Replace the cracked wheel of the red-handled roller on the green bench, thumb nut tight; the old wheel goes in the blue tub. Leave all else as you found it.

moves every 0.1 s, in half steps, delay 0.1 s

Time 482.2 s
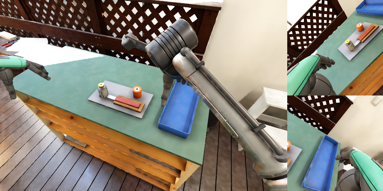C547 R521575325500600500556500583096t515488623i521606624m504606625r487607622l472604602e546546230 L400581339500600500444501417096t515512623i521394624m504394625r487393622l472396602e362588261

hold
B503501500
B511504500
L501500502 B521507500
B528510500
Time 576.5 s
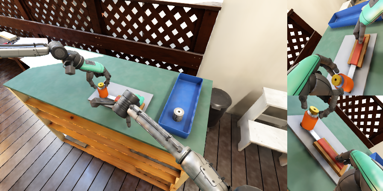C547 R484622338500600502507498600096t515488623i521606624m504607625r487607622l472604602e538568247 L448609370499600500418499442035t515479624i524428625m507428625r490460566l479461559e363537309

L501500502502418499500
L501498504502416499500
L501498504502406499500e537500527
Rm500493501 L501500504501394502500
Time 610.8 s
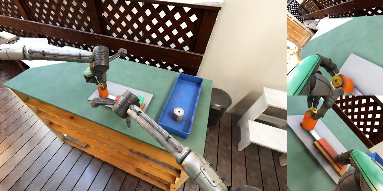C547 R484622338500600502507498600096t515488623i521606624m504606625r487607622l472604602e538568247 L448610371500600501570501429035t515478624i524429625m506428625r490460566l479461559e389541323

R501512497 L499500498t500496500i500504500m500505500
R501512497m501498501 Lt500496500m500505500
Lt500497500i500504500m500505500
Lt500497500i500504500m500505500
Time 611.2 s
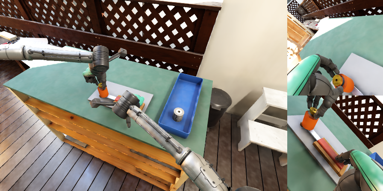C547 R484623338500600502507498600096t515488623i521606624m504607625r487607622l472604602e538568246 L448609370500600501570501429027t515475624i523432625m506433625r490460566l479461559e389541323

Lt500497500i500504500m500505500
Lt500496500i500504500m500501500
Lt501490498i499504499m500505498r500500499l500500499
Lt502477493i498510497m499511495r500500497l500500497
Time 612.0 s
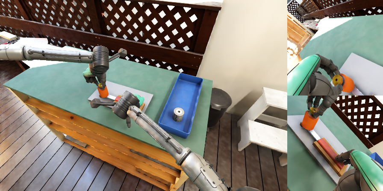C547 R484623338500600502507498600096t515488623i521606624m504607625r487607622l472604602e538568246 L448610370500600500570501429019t515470624i524436625m506437625r491460562l479460556e389541323

L501500502500530500500r500500497l500500498
L501500502499536498500
L501500502499538498500r499500497l500500498
L501500502500538500500
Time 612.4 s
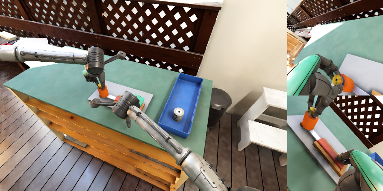C547 R484623338500600502507498600096t515488623i521606624m504607625r487607622l472604602e538568246 L448609370500600500552500414018t517470624i524437625m504439625r490460559l479460553e383540321

L500500500500538500500
L500500500500538500500t500469487m501515493r500499498l500499499
Rm500497501 L501500502500538500500e472492487
L501500502498538501500
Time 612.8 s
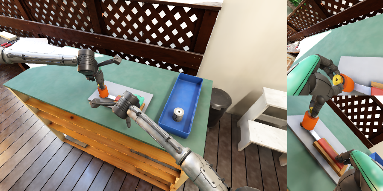C547 R484623338500600502507498600096t515488623i521606624m504606625r487607622l472604602e538568246 L448609371500600501527501404018t518470624i524436625m505439625r490459557l478459552e377539318

L502500499500538500500
L502502499499540498500t498469487r500498499l500499499
L502500499499540498500
L502500499498538501500
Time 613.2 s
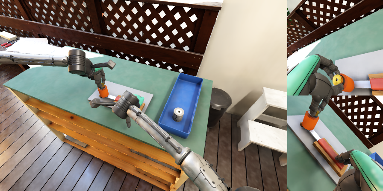C547 R484623338500600502507498600096t515488623i521606624m504606625r487607622l472604602e537568246 L448609371500600500499500400018t518470624i524436625m505439625r490458556l478458551e371539315

L502500499500536500500
R501512497m501498502 L502500499500524500500t496469487
hold
hold
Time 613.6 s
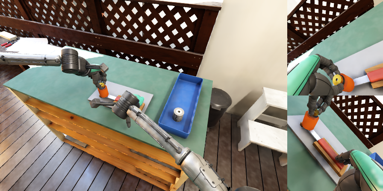C547 R484623338500600503507497600096t515488623i521606624m504606625r487607622l472604602e537568246 L448609371499600501482501402018t518470624i524436625m505439625r490457556l478458551e368538313

hold
Rm502498501 L502502499497516499500
L502502499497530499500t495469487
L502500499500526500500
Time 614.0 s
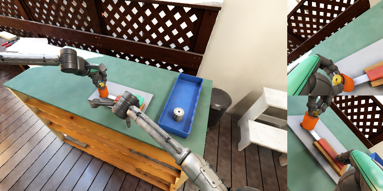C547 R484623338500600503508497600096t515488623i521606624m504606625r487607622l472604602e538568246 L448609371500600500473500404018t519470624i524436625m505439625r490457556l478458551e367538312

hold
Lt493469487
hold
L502502499497504499500
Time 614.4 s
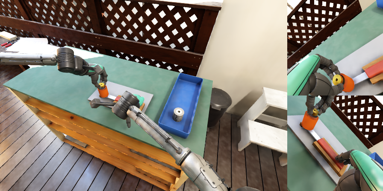C547 R484623338500600503508497600096t515488623i521606624m504606625r487607622l472604602e538568246 L448609371500600501468501405018t518470624i524436625m504439625r490457556l478458551e366538311

Rm501498501 L502502499497516499500
L502502499498530501500
L502500499500524500500
Lt492470487
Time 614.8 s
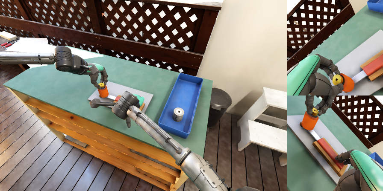C547 R484623338500600503508497600096t515488623i521606624m504606625r487607622l472604602e538568246 L448609371500600501456500410018t518470624i524436625m504439625r490457556l478458551e364538310

hold
hold
L502502499498502501500t495484495i499509498m501508497
Lt501500500i500501500m500501500
Lt500501500i500499500m500499500
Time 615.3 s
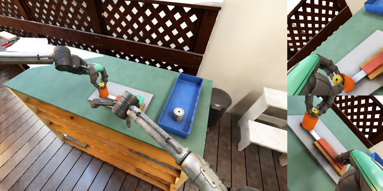C547 R484623338500600503508497600096t515488623i521606624m504606625r487607622l472604602e538568246 L448609371500600501455501411019t518471624i524435626m504438625r490457556l478458551e364538310

Lt500501500i500499500m500498500
Lt499501500i500498500m500498500
Lt499502500i500498500m500498500
Rm501498501 Lt498508499i500492499m501490499r500500503l500502503
L500500500t497510500i499491500m501486499r500501504l500501503
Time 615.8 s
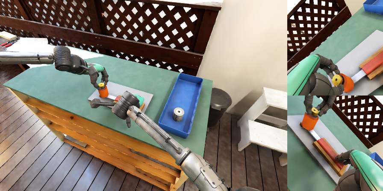C547 R484623338500600503508497600096t515488623i521606624m504606625r487607622l472604602e538568246 L448609370500600500454500411025t518473624i524432626m504434626r490457556l478458551e364538310

Lm502488499r500502507l501502506
Rm500498501 Lm501496500l500500504
Lr500500504l500500503
Lr500500502l500500502
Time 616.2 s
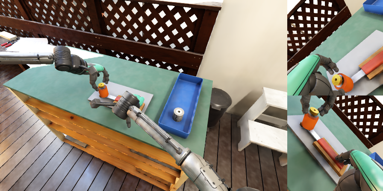C547 R484623338500600503508497600096t515488623i521606624m504607625r487607622l472604602e538568246 L448609370500600500454500411045t516483624i523424626m506422625r490459563l478460557e364538310

Lm500501500r500500502
hold
L501500502r500500502l501500501
hold
R502502499 L501490502t499503500i500497499m501497500l500501501
R502484499 L501474502l500501501
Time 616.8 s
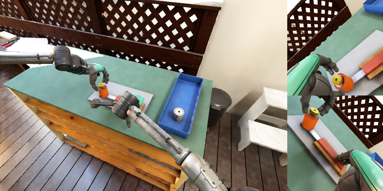C547 R484623338500600502507498600096t515488623i521606624m504607625r487607622l472604602e538568246 L448609370500600500454500411046t515483624i523423626m506423625r490459566l479460559e364538310

R501456497 L496450501i500498500
R502426493 L491426499t500501500
R507412483m500501500e528464501 L475414494
R516408467m500502499e540462492 L454420489
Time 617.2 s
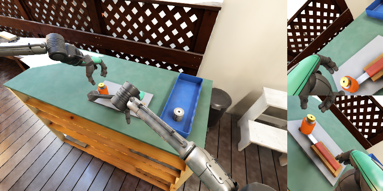C547 R485610336500600500507500600096t515488623i521606624m504605626r487607622l472604602e541563247 L446595370500600500454500411050t515486624i523421625m507420625r490459566l479461560e361536307

R524420453 L435436489
R527434446 L428452490
R524454449 L435470489
R518470462 L452482492
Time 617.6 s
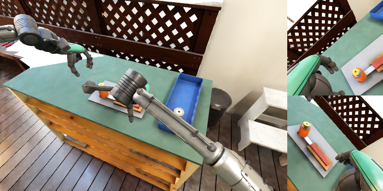C547 R490596326500600501507499600096t515488623i521606624m504607625r487607622l472604602e550559242 L432585367500600500454500411050t515486624i523421625m507420625r490459566l479461560e351535296

R511484477 L473490497
hold
L498500501
hold
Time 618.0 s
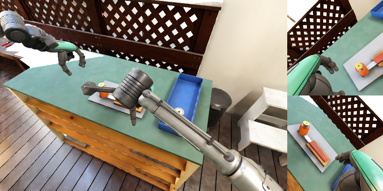C547 R492594323500600500507500600096t515488623i521606624m504607625r487607622l472604602e552558240 L429583367500600500454500411050t515486624i523421625m507420625r490459566l479461560e350535294

hold
hold
hold
hold
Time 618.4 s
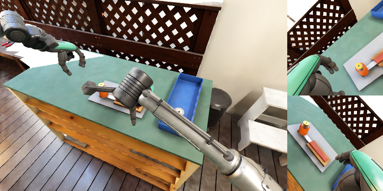C547 R492594323500600500507500600096t515488623i521606624m504607625r487607622l472604602e552558240 L429583367500600500454500411050t515486624i523421625m507420625r490459566l479461560e350535294

hold
hold
hold
hold
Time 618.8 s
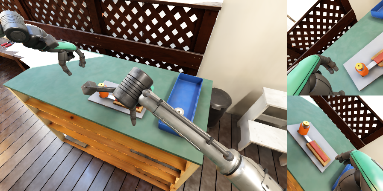C547 R492594323500600500507500600096t515488623i521606624m504607625r487607622l472604602e552558240 L429583367500600500454500411050t515486624i523421625m507420625r490459566l479461560e350535294

done
